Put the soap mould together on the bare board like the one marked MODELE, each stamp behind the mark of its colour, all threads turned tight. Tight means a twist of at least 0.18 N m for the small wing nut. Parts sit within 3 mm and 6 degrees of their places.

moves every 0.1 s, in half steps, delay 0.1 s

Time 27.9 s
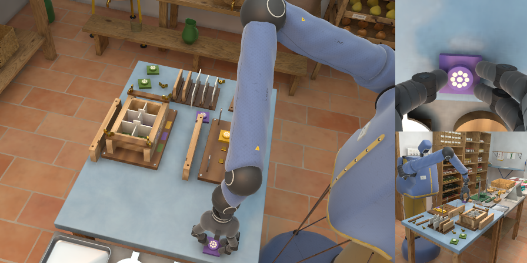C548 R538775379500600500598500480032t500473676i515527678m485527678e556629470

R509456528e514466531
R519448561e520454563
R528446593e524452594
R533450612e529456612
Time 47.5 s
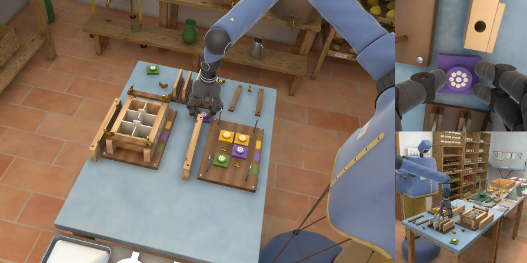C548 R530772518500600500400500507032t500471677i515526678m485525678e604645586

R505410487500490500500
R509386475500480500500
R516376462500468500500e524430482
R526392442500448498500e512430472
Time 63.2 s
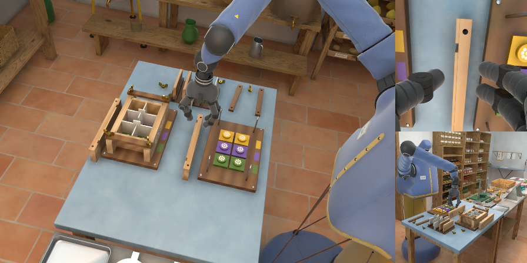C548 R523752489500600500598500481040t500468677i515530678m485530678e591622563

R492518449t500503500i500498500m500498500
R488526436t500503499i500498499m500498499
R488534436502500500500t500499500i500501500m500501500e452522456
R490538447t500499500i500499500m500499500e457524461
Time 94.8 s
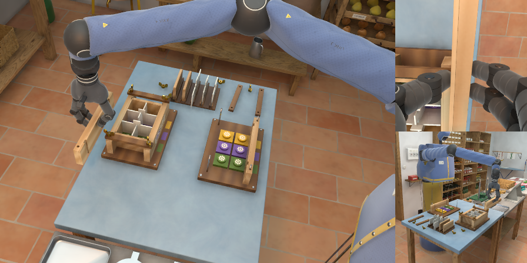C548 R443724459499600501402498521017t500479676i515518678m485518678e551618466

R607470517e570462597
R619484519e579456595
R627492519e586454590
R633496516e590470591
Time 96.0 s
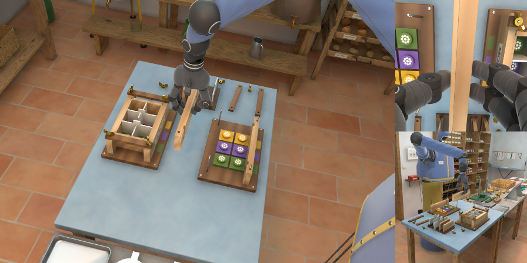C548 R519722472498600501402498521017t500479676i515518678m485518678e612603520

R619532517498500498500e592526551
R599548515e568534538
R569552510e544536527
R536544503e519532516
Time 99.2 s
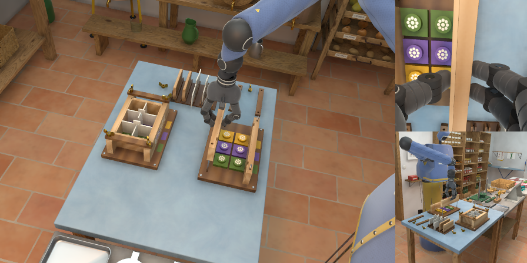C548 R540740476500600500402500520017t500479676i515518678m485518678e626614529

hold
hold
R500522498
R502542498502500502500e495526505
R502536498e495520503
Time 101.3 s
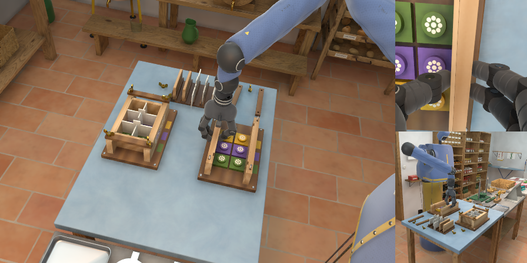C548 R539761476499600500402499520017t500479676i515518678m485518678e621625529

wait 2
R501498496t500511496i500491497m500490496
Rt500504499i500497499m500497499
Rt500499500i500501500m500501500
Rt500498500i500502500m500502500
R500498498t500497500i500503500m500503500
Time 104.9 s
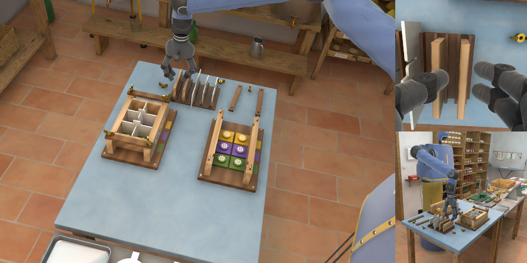C548 R501757549500600500402500520026t500475676i515523678m485524678e602632521

R499528496t500501500i500499500m500499500
R501514496t500506499i500496499m500495499e485514493
Rt500500501i500500501m500500501
Rt500503500i500498500m500498500
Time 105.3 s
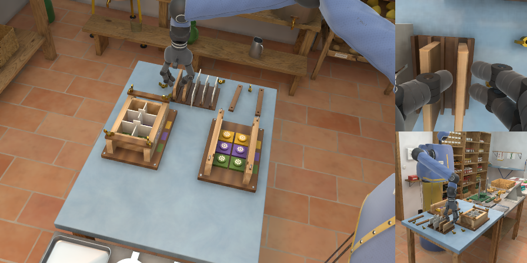C548 R501762549500600500402500520018t500479675i515520677m485520677e600634521

Rt500507497i500494498m500494498
Rt500499501i500500501m500500501
Rt500502502i500497501m500497501
Rt500495503
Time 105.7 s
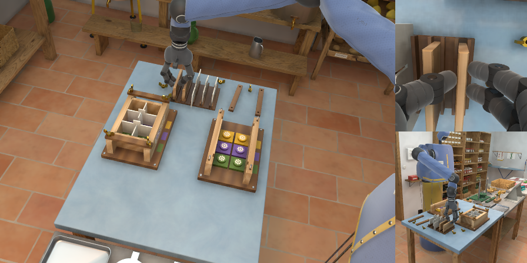C548 R501762549500600500402500520013t500482675i515518677m485518677e601634521

Rt500497501i500496500m500496500
Ri500495500m500495500
Ri500495500m500495500
Ri500495500m500495500
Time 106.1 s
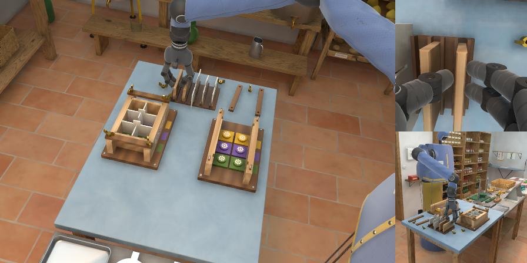C548 R501762549500600500402500520013t500479677i515514678m485514678e601634521

Ri500495500m500495500
Ri500495500m500494500
Rt500505499i500498499m500497499
Rt500511496i500494497m500494497
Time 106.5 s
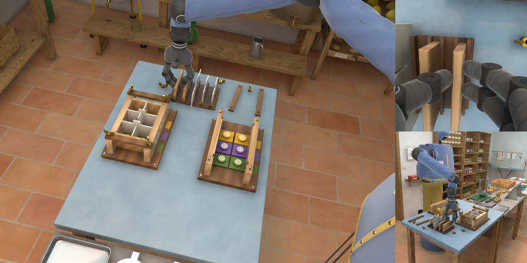C548 R500762549500600500402499520010t500478677i515510679m485510679e601634521

Rt500516494i500491495m500490495
Ri500490495m500489495
R503486496t500515494i500489495
R503470496m500488495
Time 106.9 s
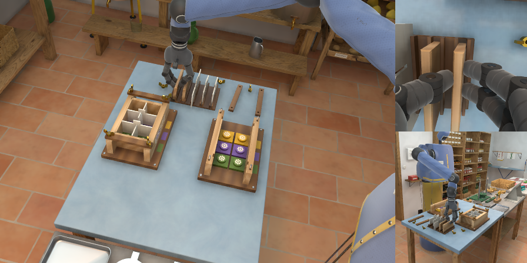C548 R501762549500600500402500520007t500481676i515510678m485510678e601634521

R503452496502498500500
R505438495
R515420487500492498500
R527404477498484498500e524444503
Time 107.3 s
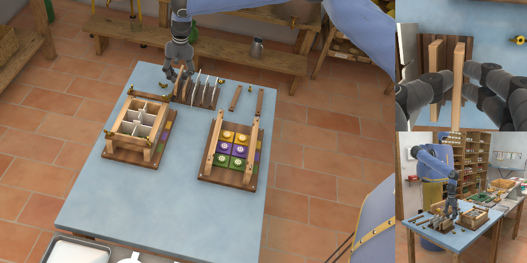C548 R501752548499600501402499519007t500481676i515510678m485510678e605627522

R547408458500468500500e550438514
R572426437500452500500e575442523
R592452424500442500500e584456527
R597468421498436498500e585466525
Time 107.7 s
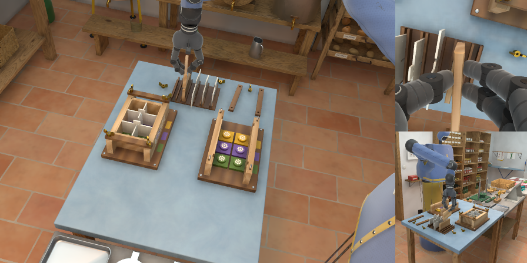C548 R513736539498600502400498492007t500481676i515510678m485510678e621614527

R597480419498434498500e581476522
R596480417498434498500e580482520
R598480417498436498500e578480516
R600480418496436497500e577484513
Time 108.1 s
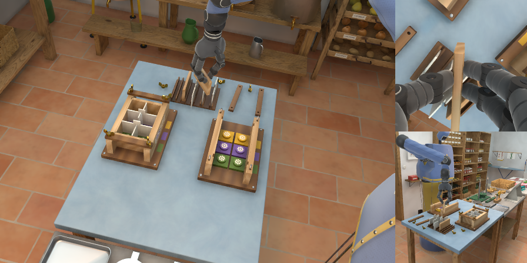C548 R533732522498600501415499448007t500481676i515510678m485510678e640608532

R600480416496434497500e575490513
R600482416498434498500e573496512
R597492419498434498500e569502512
R595506421496436497500e561510510
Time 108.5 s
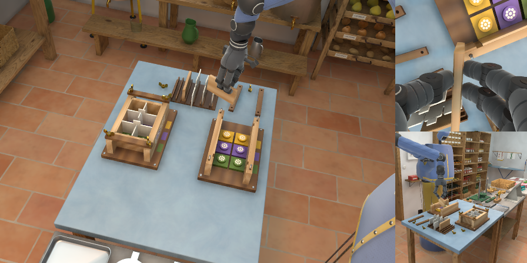C548 R553728506498600500448499415007t500481676i515510678m485510678e656606534

R576530434496448497500
R552550455498466498500e523550517
R527554475498482498500e507556516
R513540488e504540511
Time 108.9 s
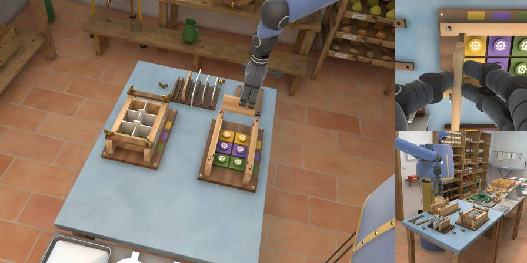C548 R568736495499600499478499403007t500481676i515510678m485510678e661613536

R503518495500498500500
hold
hold
hold
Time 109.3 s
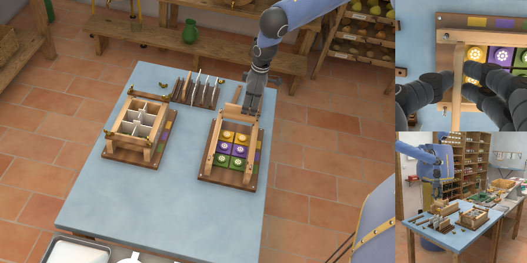C548 R568740494499600499479498402007t500481676i515510678m485510678e661615537

R499500496506500501500
R497504493510502500500
R498508491
R499512494504500501500
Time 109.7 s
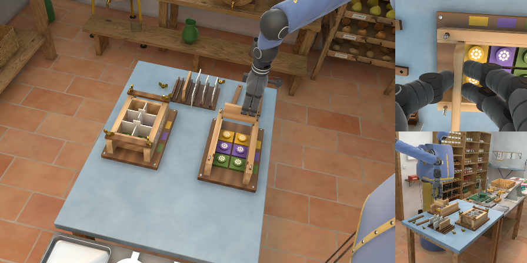C548 R568741494499600503479503402007t500481676i515510678m485510678e657614536

R503512496
R502510498t500513495m500487494
R502506498
hold
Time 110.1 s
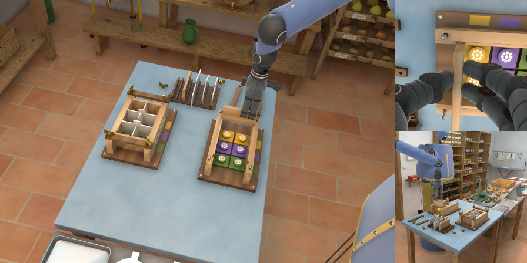C548 R568744494499600504479503402007t500481676i515510678m485510678e657616537

hold
R501496496
hold
R501506496
R501518496500500498500
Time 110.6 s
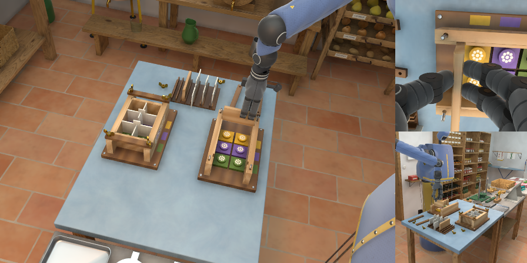C548 R568745493499600504479503402007t500481676i515510678m485510678e657616537

R500530498e491528504
R500536498e496546507
R502540498e500544508
R500538498e497530505
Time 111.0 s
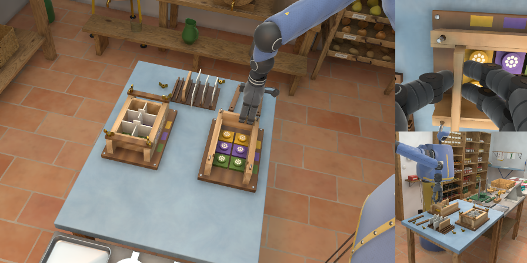C548 R568753494500600504479503402007t500481676i515510678m485510678e654623538

R501530496e497522504
R501522496
R501516496
R501512496
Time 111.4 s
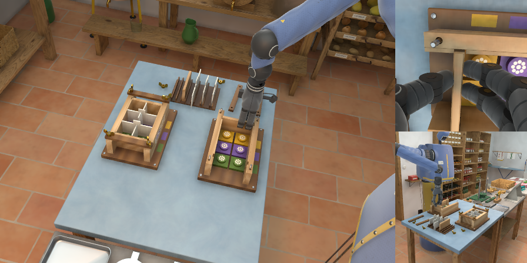C548 R568759493500600504479503402007t500481676i515510678m485510678e653626538

hold
R500498498
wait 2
Rt500507498i500494498m500493497
Rt500500499i500499500m500499500
Rt500498500i500502500m500502500
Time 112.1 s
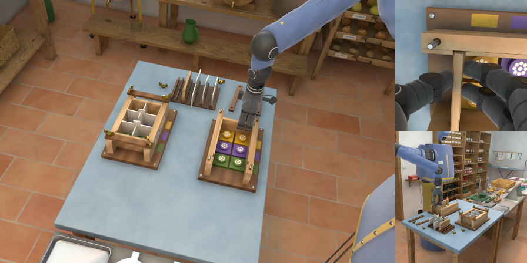C548 R568759493500600504479503402009t500479676i515510678m485510678e653627538

Rt500497500i500503500m500503500
Rt500497500i500504500m500504500
Rt500497500i500504500m500504500
Ri500507500m500507500
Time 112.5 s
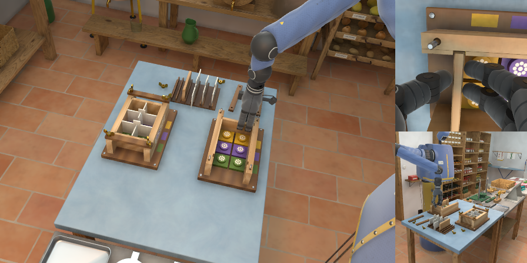C548 R568760493500600504479503402015t500476676i515514678m485514678e653627538

Rt500501500i500506500m500507500
Rt500503500m500505500
hold
R500488498t500501500i500501500
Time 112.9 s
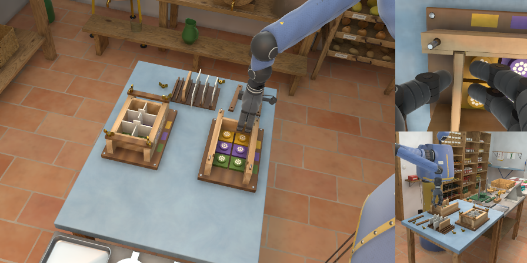C548 R568760493500600504479503402020t500478676i515520678m485520678e653627538

R500470498
R488450510500510500500
R468434528500526500500e505474497
R443432552498544500500e489472494
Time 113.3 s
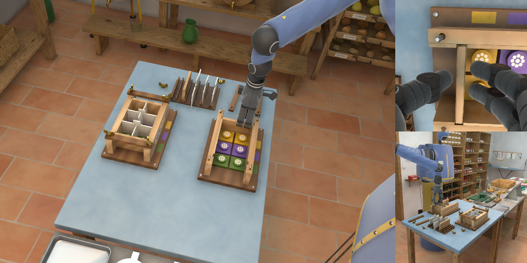C548 R565751497499600504471503404020t500478676i515520678m485520678e654623538

R421444568498560500500e469478492
R408468582498572500500e456494493
R403490587498576502500e443506491
R405506589500578502500e435514489
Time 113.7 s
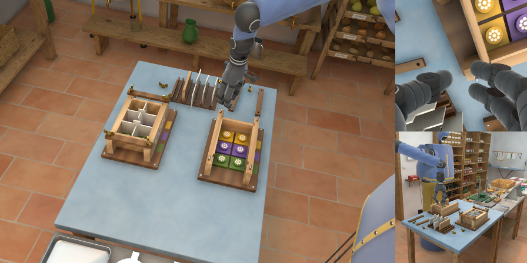C548 R544744515501600500425501434020t500478676i515520678m485520678e645620536

R405514589500578502500e431522488
R405516589501576504500
R405518587501576504500
R410522584501574504500
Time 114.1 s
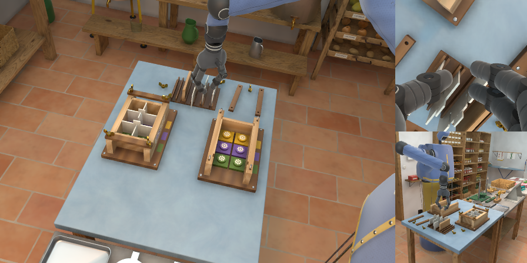C548 R524748534500600499401499484020t500478676i515520678m485520678e630625533

R415526577503568505500e421540478
R435530561504554503500e433534479
R458526539504534503500
R480518518504518503500
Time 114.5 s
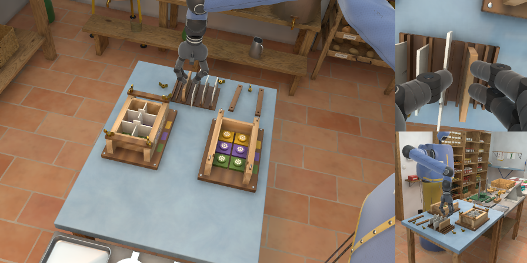C548 R512753545499600499401499516020t500478676i515520678m485520678e616632529

R493506505
hold
hold
hold
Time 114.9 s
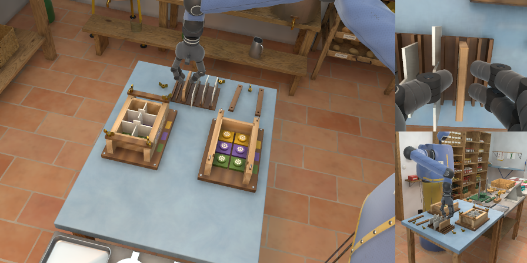C548 R511754546498600500402498519020t500478676i515520678m485520678e616633529

R498514500500500498500
R498530500501500496500
R498538500
R500530498
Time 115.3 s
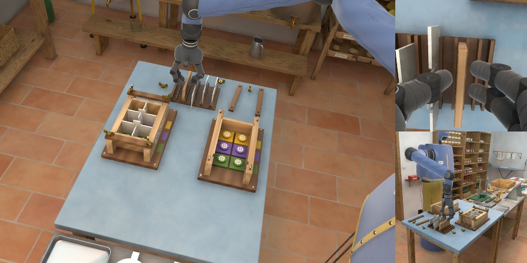C548 R510760547500600500402500519020t500478676i515520678m485520678e612636527

R503514496
R503500496
hold
hold
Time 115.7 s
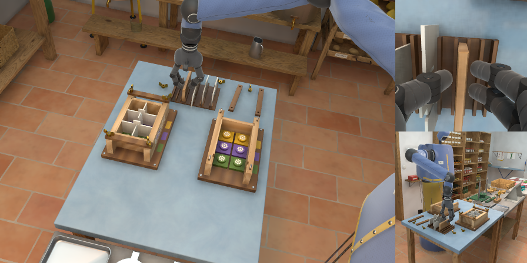C548 R510762547499600501402499519020t500478676i515520678m485520678e613637528

Rt500503500i500496500m500495500
Rt500504500i500495500
Rt500504500m500494500
Rt500504500i500495500m500494500
Rt500504500i500495500m500494500
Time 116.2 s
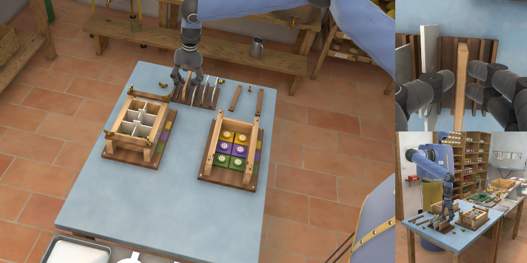C548 R510762547499600501402499519012t500482676i515516678m485515678e612637528

Rt500499500i500495500m500499499
Rt500502499i500498499m500497498
Rt500508497i500495498m500493497
Rt500515494i500492496m500490496
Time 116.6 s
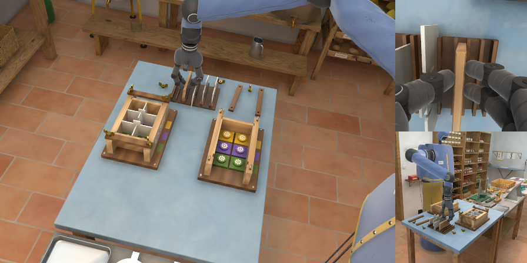C548 R510762547499600501402499519009t500482677i515513678m485513678e612637528

Rt500516494i500490496m500489496
R501494496
R501480496t500514494m500488496
R501464496
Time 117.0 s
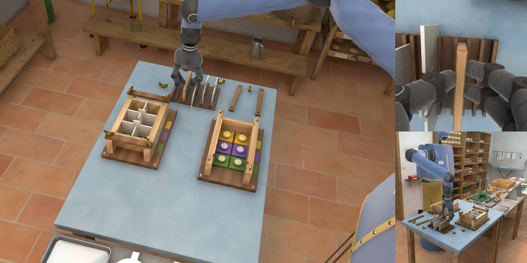C548 R510762547499600501402499519007t500484676i515513678m485513678e613637528

R504446493
R509434485500496500500e506466499
R516416469500486500500
R525406448500476500500
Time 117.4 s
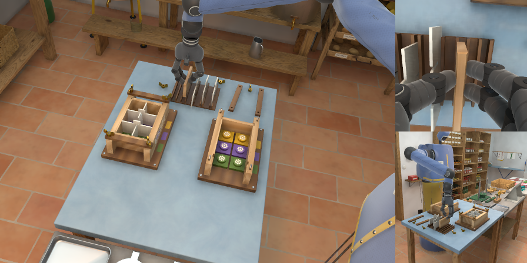C548 R511751545499600501401499517007t500484676i515513678m485513678e617629529

R536420421500466500500
R548448401500458498500e541468510
R555474387500450498500e539478510
R556488383498448498500e533486509
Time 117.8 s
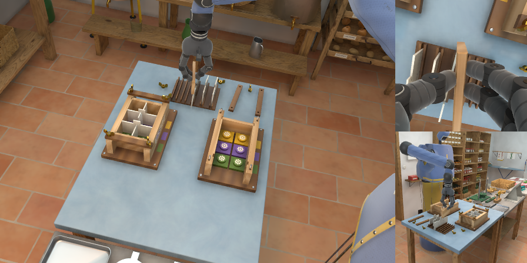C548 R520737528498600502400498491007t500484676i515513678m485513678e627621531

R556494381498446498500e526488505
R556494383498446500500e524490505
R556494381498446500500e518494503
R557494379498448498500e510492502
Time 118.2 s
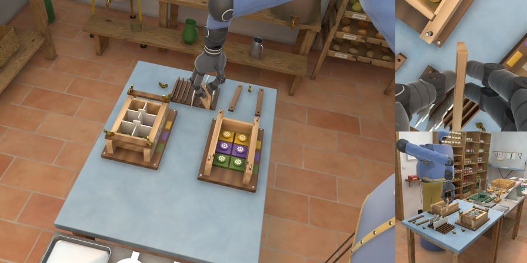C548 R531736504497600501411498454007t500484676i515513678m485513678e633618532

R556496381498446498500e504494501
R557496379496446499500e500492498
R559496379496446499500
R556494381498446498500
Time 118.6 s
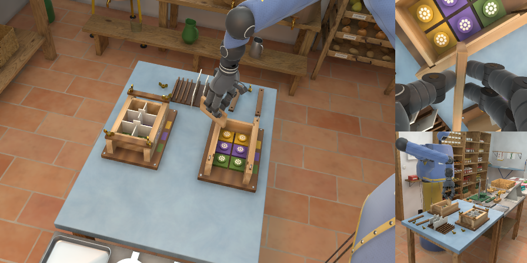C548 R543736480497600500435498424007t500484676i515513678m485513678e633615532

R556496381498446498500
R554498382498448498500e469492490
R548506399496456499500e472498488
R536516420498466500500
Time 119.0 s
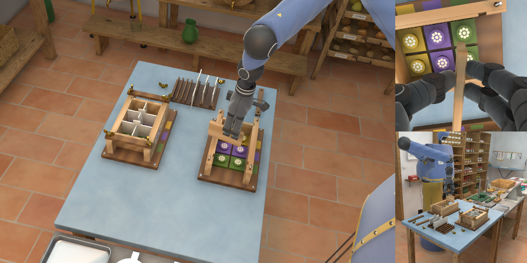C548 R554735457498600500468499405007t500484676i515513678m485513678e626613529

R522524451498480498500
R511524478498490498500
R503516495
hold
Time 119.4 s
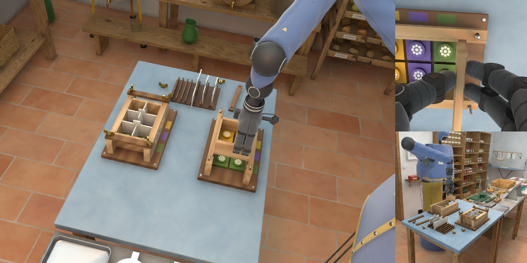C548 R558740449499600499480499402007t500484676i515513678m485513678e622615528

hold
hold
R499498494499500504500
R499500494497502505500
